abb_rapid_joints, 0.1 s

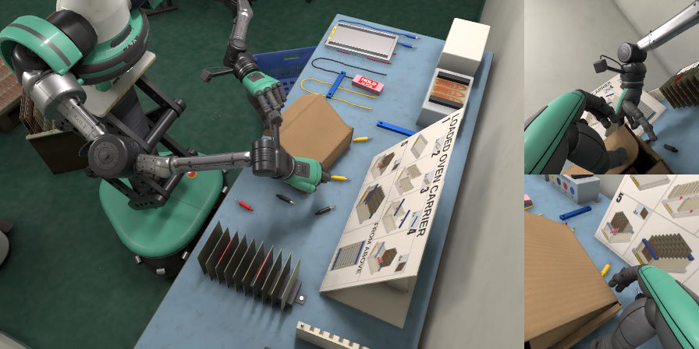R joints 74 24 -52 57 75 -68 7, 666 -104 67, -23 31 -92, 92 38 -10, 80, tips 15 -1 125, 24 94 125, 7 94 126, -10 40 66, -22 39 59. L joints 64 41 -71 117 -3 -37 69, 555 -42 150, 59 -42 -69, -56 39 -72, 37, tips 15 -21 124, 23 -72 125, 6 -73 125, -10 -41 66, -21 -40 60. Torso joints 237. Base. Camera 862 -693 961, -26 51 -82, 90 42 -3
T_ROB_R: MoveAbsJ [74.4,23.9,-51.8,56.6,75.1,-67.8,6.5], vmax, fine, tool0;
T_ROB_R: g_MoveTo 80.2;
T_ROB_R: Set_thumb [14.8,-1.2,124.6];
T_ROB_R: Set_index [23.7,94.2,125.5];
T_ROB_R: Set_middle [6.7,93.9,125.7];
T_ROB_R: Set_ring [-9.9,40.0,65.9];
T_ROB_R: Set_little [-21.7,39.2,59.2];
T_ROB_L: MoveAbsJ [63.6,40.8,-70.6,116.7,-3.3,-37.3,68.9], vmax, fine, tool0;
T_ROB_L: g_MoveTo 36.7;
T_ROB_L: Set_thumb [15.0,-20.8,124.2];
T_ROB_L: Set_index [23.4,-72.4,125.2];
T_ROB_L: Set_middle [6.1,-72.7,125.1];
T_ROB_L: Set_ring [-9.7,-40.6,66.1];
T_ROB_L: Set_little [-21.2,-39.6,59.7];
Set_torso [237.0];
Set_base [0.0,0.0,0.0];

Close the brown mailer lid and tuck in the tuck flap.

T_ROB_R: MoveAbsJ [73.9,24.4,-51.9,57.9,74.9,-67.8,7.3], vmax, fine, tool0;
T_ROB_R: g_MoveTo 80.0;
T_ROB_R: Set_thumb [15.0,-1.2,124.7];
T_ROB_R: Set_index [23.6,93.9,125.3];
T_ROB_R: Set_middle [6.7,94.1,125.7];
T_ROB_R: Set_ring [-9.9,40.0,65.5];
T_ROB_R: Set_little [-21.5,39.2,59.3];
T_ROB_L: MoveAbsJ [63.4,39.7,-70.6,114.9,-3.8,-36.8,68.9], vmax, fine, tool0;
T_ROB_L: g_MoveTo 37.6;
T_ROB_L: Set_thumb [14.9,-20.9,124.3];
T_ROB_L: Set_index [23.4,-72.5,125.2];
T_ROB_L: Set_middle [6.1,-72.8,125.1];
T_ROB_L: Set_ring [-9.8,-40.6,66.2];
T_ROB_L: Set_little [-20.9,-39.6,59.8];
Set_base [0.0,-0.1,0.0];
